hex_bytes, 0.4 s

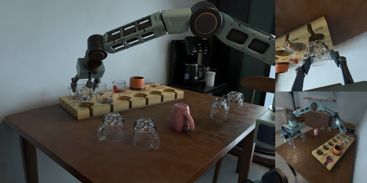R -227 248 982, -33 66 67, -90 -1 -44, 74. Camera 373, 1 26 97, 100 -2 0

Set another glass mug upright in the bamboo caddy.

90B7FC8E78177EE858886
